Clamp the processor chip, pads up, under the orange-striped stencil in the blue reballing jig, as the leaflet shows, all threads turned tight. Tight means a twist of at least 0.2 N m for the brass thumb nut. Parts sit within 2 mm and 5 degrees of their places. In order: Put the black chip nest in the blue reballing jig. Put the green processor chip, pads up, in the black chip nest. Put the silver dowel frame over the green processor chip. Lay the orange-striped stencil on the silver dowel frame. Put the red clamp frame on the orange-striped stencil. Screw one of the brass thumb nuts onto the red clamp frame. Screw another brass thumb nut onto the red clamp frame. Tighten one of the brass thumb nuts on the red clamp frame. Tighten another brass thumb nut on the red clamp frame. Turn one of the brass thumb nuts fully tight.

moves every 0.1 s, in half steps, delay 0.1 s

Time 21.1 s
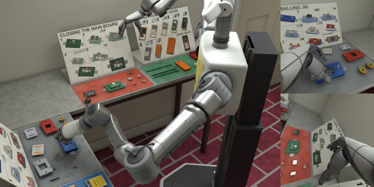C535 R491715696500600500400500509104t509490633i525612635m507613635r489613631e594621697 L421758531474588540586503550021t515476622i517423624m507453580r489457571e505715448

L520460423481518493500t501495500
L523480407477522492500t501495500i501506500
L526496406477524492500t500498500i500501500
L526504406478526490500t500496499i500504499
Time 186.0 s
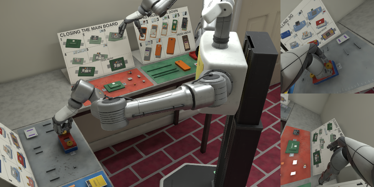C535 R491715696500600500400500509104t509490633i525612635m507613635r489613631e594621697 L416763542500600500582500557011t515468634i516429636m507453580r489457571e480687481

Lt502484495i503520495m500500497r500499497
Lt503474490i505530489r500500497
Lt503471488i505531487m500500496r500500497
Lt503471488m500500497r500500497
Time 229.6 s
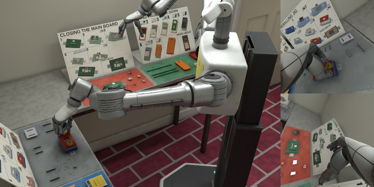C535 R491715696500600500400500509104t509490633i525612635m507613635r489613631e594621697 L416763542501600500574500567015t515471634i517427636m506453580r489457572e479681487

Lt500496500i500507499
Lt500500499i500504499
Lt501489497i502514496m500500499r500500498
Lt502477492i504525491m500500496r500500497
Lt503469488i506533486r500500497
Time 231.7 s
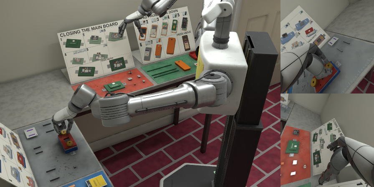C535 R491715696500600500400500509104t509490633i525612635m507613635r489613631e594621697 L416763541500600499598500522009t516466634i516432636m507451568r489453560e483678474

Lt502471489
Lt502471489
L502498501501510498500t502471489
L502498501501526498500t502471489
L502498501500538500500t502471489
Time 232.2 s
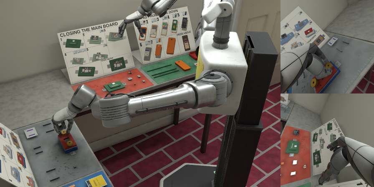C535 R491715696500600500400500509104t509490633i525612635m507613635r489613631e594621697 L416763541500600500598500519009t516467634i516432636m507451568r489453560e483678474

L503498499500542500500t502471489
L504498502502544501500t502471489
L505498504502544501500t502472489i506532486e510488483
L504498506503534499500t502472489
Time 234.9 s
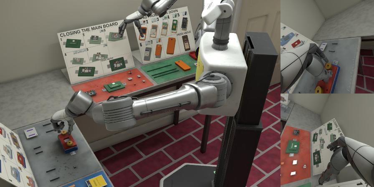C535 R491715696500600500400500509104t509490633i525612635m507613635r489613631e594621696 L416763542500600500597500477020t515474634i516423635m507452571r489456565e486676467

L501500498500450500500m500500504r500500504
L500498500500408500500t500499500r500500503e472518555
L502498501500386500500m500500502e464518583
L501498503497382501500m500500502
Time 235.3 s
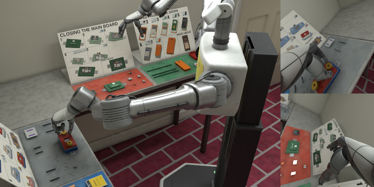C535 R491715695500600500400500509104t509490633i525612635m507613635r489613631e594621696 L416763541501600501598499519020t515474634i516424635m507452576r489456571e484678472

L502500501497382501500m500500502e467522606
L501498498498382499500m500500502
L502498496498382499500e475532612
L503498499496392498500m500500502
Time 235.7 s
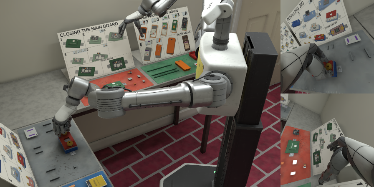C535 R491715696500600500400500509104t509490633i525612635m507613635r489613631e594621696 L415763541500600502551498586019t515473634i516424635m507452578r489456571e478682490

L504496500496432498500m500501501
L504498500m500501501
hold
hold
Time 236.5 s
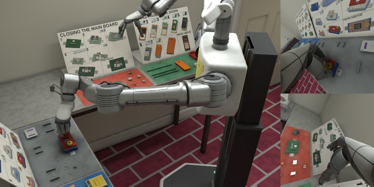C535 R491715696500600500400500509104t509490633i525612635m507613635r489613631e594621696 L416763542500600500514500599014t515471634i516427635m507453579r489456571e476687504

Lt501497500i500503500m500500501r500500501
Lt500499501i499498500
hold
Lt501497500i500498500
Lt501495500
hold
Lt501493498i501507499m500500499r500500499
Lt501482494i502518495m500500497r500500497
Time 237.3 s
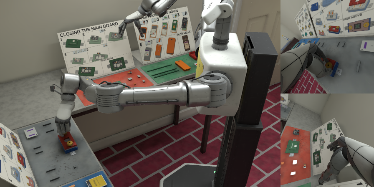C535 R491715696500600500400500509104t509490633i525612635m507613635r489613631e594621696 L416763542500600500514500599010t516466635i517426635m507453580r489456571e476687504

Lt503472488i504528490m500500496
Lt503471488i504527490r500500497
Lt503470487i504528489m500500497r500500497
Lt503470488m500500497r500500497
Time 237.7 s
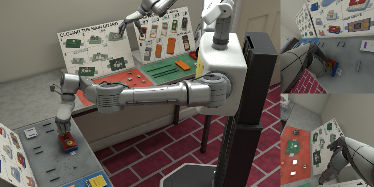C535 R491715696500600500400500509104t509490633i525612635m507613635r489613631e594621696 L416763542500600500514500599007t516464634i516429635m507453576r489456568e476687504

Lt503470488m500500497r500500497
Lt503470487m500500497r500500497
Lt503470487m500500497r500499497
L502498496500502500500t503470487m500500497r500499497
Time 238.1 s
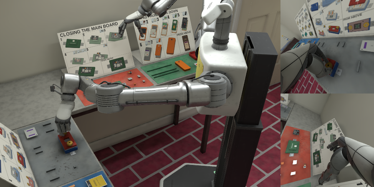C535 R491715696500600500400500509104t509490633i525612635m507613635r489613631e594621696 L416763542500600500514500599007t516465634i516430635m507453573r490456564e476687503

L502498496500518500500t503470487m500500497
L501498494500536500500t503470487m500499497r500499498
L501498494500548500500t503471488e502484466
L501498494500550500500t502471488m500499499r499498499
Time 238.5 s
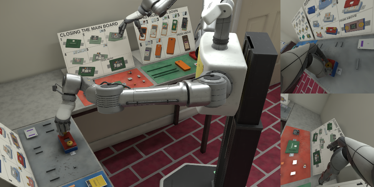C535 R491715696500600500400500509104t509490633i525612635m507613635r489613631e594621696 L416763542501600500526500597007t516464634i516430635m507453569r489455561e476686501

L503498495500550500500t503471488
L503498495502548501500t502470488
L505498494502532501500t502471488
Lt502471488
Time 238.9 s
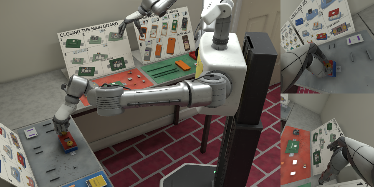C535 R491715696500600500400500509104t509490633i525612635m507613635r489613631e594621696 L415763542500600500557500582007t516464634i516430635m507452568r489453560e477683493

L503498497500498500500t502471488
Lt502471488
Lt502471488
Lt502471488
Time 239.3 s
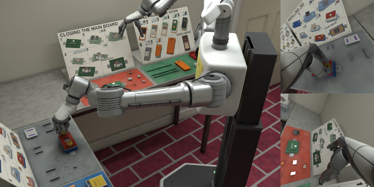C535 R491715696500600500400500509104t509490633i525612635m507613635r489613631e594621696 L415763543500600500559500580007t516464634i516430635m507452568r488453560e477683492

Lt502471488
Lt502471488
L503498497500500500500t502471488
Lt502471488
Lt502471488
L503498497t502471488
L503498499500500500500t502471488
Lt502471488
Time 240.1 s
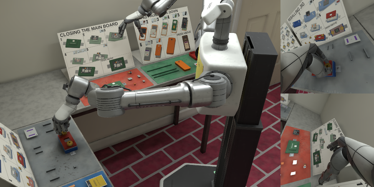C535 R491715696500600500400500509104t509490633i525612635m507613635r489613631e594621696 L415763543500600500559500581007t516464634i516430635m507452568r488453560e477683493

Lt502471488
Lt501472488
Lt501472488
Lt500485495i502514496
Lt500500501i500501500
Lt500501500i500499500
L502498496
Lt500500499
Lt500501500i500500499
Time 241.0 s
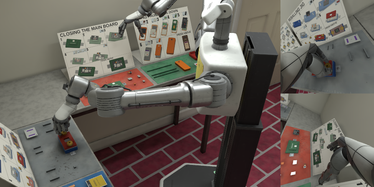C535 R491715696500600500400500509104t509490633i525612635m507613635r489613631e594621696 L415763543500600500559500581010t516466634i516427635m507452568r488453560e477683493

Lt499505500i500496500m500500501
Lt498512499i500491500m500501506r500502505
Lt498511500i500492501m500502508r500501505
Lt499506500i500496501m499501508r500501506
Li500501500m499500506r501501506
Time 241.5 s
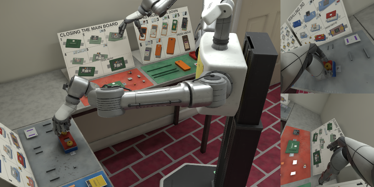C535 R491715696500600500400500509104t509490633i525612635m507613635r489613631e594621696 L415763543500600500559500581024t514477634i516419635m507454575r489455565e477683492

hold
L503498499500496500500i500503500r500501504
L503498497500490500500m500499501r500501502
L503498497500488500500
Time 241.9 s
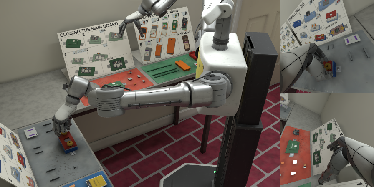C535 R491715696500600500400500509104t509490633i525612635m507613635r489613631e594621696 L415763543500600500558500581024t514477634i516421635m506453579r489456570e477683493

L503498497i500501500m500500501
Lm500500501
hold
hold
L503498495500502500500t500497500i500504500
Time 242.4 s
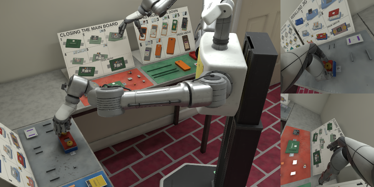C535 R491715696500600500400500509104t509490633i525612635m507613635r489613631e594621696 L415763542500600500554500584024t514477634i516422635m507453580r489457571e477683494

L504500491500504500500
Lt501487497i502513497m500500498r500500498
Lt500499500i500502500m500500501r499500500
Lt500497499i500504499m500500501r500499500
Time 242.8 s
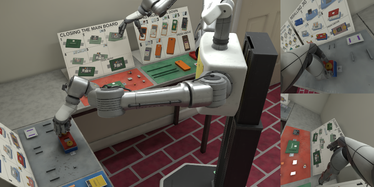C535 R491715696500600500400500509104t509490633i525612635m507613635r489613631e594621696 L416763541500600500555500583016t515472634i517427635m507453580r489457571e477683492

Lt500495500i500507499m500500497r500499497
Lt499502501i499497501m500499500r501500500
Lm500500501r500501501
Lt500501500i499500500
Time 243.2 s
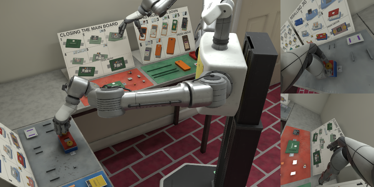C535 R491715696500600500400500509104t509490633i525612635m507613635r489613631e594621696 L416763541500600500555500583014t515470634i517428635m507453579r489456570e477683492

Lt501491498i501510498m500500499r500500499
Lt501484496i502517495m500500496r500500497
Lt500499501i500499500m500500501r500500501
Lt500498500i501504499m500500501r500500501
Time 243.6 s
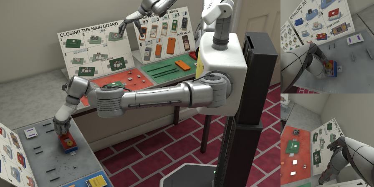C535 R491715696500600500400500509104t509490633i525612635m507613635r489613631e594621696 L416763541500600500555500583010t516468633i516431635m507453577r489457569e477683492

Lt500491498i501510498m500500499r500499499
Lt501485495i502516495m500500496r500500497
Lt501486495r500500497
Lt501485496i503516495m500500497r500500497
Lt501485496m500500497r500500497
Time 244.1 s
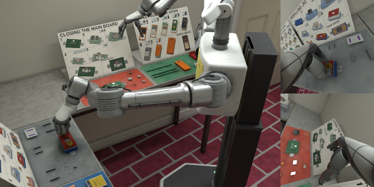C535 R491715696500600500400500509104t509490633i525612635m507613635r489613631e594621696 L416763541500600500555500583009t516468633i516431635m507453576r489456567e477683492

Lt501485496m500500497r500500497
Lt501485495m500500497r500499497
Lt501485496m500500497r500499497
Lt501485496m500500497r500499497
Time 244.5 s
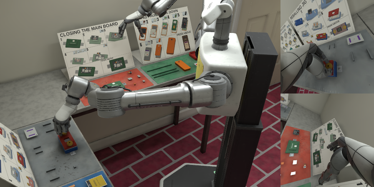C535 R491715696500600500400500509104t509490633i525612635m507613635r489613631e594621696 L416763541500600500555500583009t516467633i517431635m507453571r489455563e477683492

Lt501485496m500499497r500499498
Lt501485495
Lt501485495r500498499
Lt501485495m500499499
Lt501485496
Lt501485496
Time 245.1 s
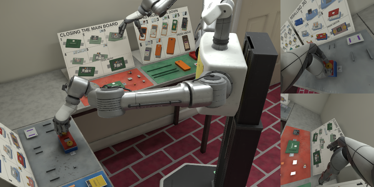C535 R491715696500600500400500509104t509490633i525612635m507613635r489613631e594621696 L416763541500600500555500583010t516467634i517431635m507451568r489453560e477683492

L503498499500502500500t501485496
L503498499500514500500t501485495
L501498498500526500500t501485496i502516495
L501498498502532501500t501485496
L502498496502532501500t501485496
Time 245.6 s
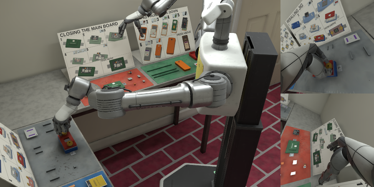C535 R491715696500600500400500509104t509490633i525612635m507613635r489613631e594621696 L416763542500600499565500576010t516467634i517431635m507451568r489453560e478683490

L503498497502532501500t501485496
L503500497500532500500t501485495
L503500497500534500500t501485496
L502498496500534500500t501486496
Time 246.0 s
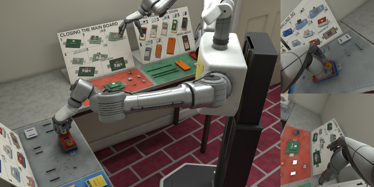C535 R491715696500600500400500509104t509490633i525612635m507613635r489613631e594621696 L416763542500600499582500557010t516467634i516430635m507451568r489453560e480682483

L502498496502532501500t501486496i503517495
L500498500502524501500t501485496
L502498501502516501500t501485496
L503498499502512501500t501485495
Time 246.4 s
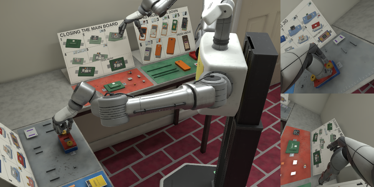C535 R491715695500600500400500509104t509490633i525612635m507613635r489613631e594621696 L416763541500600499590500543010t516467634i516431635m507451568r489453560e481681479

L503498499500512500500t501485496
L503498499501512498500t500486496
L503498499503512499500t500486496
L503498499502512501500t500486496
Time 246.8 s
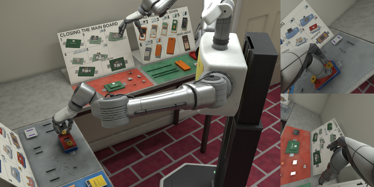C535 R491715696500600500400500509104t509490633i525612635m507613635r489613631e594621696 L416763541500600500593500536009t516467634i516431635m507451568r489453560e482681477

L503498499500512500500t500486496
L503498499500512500500t500486496
L503498499500520500500t500486495i503518494
L502498496500528500500t500486495
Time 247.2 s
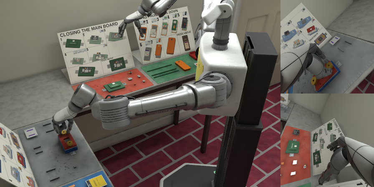C535 R491715696500600500400500509104t509490633i525612635m507613635r489613631e594621696 L416763541500600500597500525009t516466634i516431635m507451568r489453560e483681474

L503498495502532501500t499486495
L503498495502532501500t499486496
L503498499502534501500t499489497i503514496
L503498499500532500500t498491498i502513497
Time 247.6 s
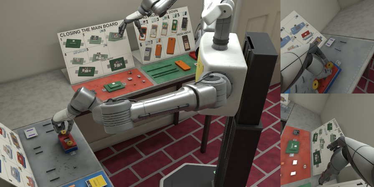C535 R491715695500600500400500509104t509490633i525612635m507613635r489613631e594621696 L416763540500600500600500506008t516466633i516431635m507451568r489453560e485681470

L503498499500520500500t499490497i503515496
Lt499488497i503517495
Lt499488496i503518494
Lt499488496i503517494
L503498499500500500500t499491497i502513496
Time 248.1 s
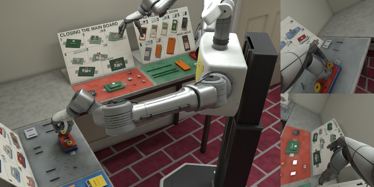C535 R491715695500600500400500509104t509490633i525612635m507613635r489613631e594621696 L416763540500600499600500494008t516466633i516432635m507451568r489453560e486680467

Lt500497499i501504499
Lt500501500i500499500
hold
Lt500501500i500499500
Lt500501500
Lt499503500i500498500
Lt499506501i500494500m500501503r500501503
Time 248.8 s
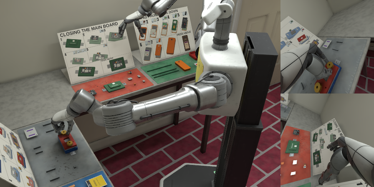C535 R491715696500600500400500509104t509490633i525612635m507613635r489613631e594621696 L416763540500600499600500494011t516467633i516429636m507451568r489453560e486680467

Lm500501505r500503506
Lt499504501i500497500m500500506r500503507
Lm500500507r500502507
Lt500502500i500501500m500500506
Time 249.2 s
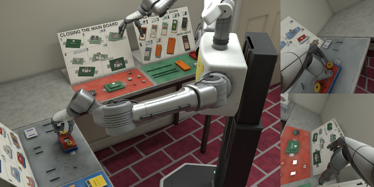C535 R491715696500600500400500509104t509490633i525612635m507613635r489613631e594621696 L416763540500600499600500494019t515473634i516423636m507452573r489456567e486680467

Lm500500502r500500503
Lm499500502
Lm499500502r500500501
hold
Lm500500502
L501498498500496500500
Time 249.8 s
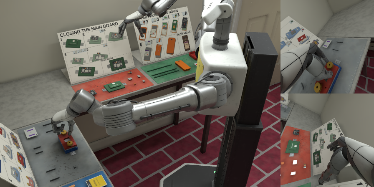C535 R491715696500600500400500509104t509490633i525612635m507613635r489613631e594621696 L416763540500600499600500494020t514475634i516424636m506453579r489457571e486680467

L498498499500480500500
L497498501500462500500
L497500501500454500500
L497498501499452502500
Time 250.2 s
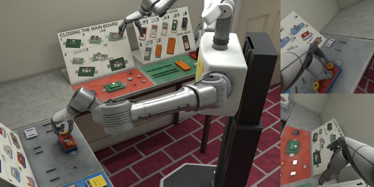C535 R491715696500600500400500509104t509490633i525612635m507613635r489613631e594621696 L415763540500600500599500515020t514475634i516424636m507453580r489457571e484682471

L497498501499450502500
L498498499500450500500
L500498500498450499500
L500498500498450499500
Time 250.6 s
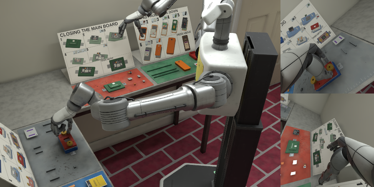C535 R491715696500600500400500509104t509490633i525612635m507613635r489613631e594621696 L414763540500600500589500545021t514475634i516424636m507453580r489457571e482684477

L500498500498450499500
L500498500500450500500t500499500
L501498498499450502500
L501498498497454501500
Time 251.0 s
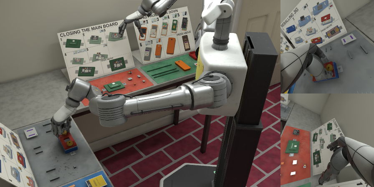C535 R491715696500600500400500509104t509490633i525612635m507613635r489613631e594621696 L414763541500600500568500573021t514476634i516424636m507453580r489457571e479687485

L501498498498470499500
L500498500t500498500
hold
hold
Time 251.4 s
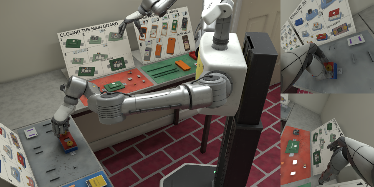C535 R491715696500600500400500509104t509490633i525612635m507613635r489613631e594621696 L414763541501600499554500584021t514475635i516424636m507453580r489457571e478689491

Lt500498499
hold
Lt501497499
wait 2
Lt500500501i500504500
Lt500501500i500506500
hold
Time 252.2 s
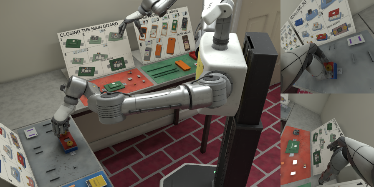C535 R491715696500600500400500509104t509490633i525612635m507613635r489613631e594621696 L414763541501600499555500584020t514476634i516426636m507453580r489457571e478689491

Li500506500
Li500506500
Li500506500
Li501506500
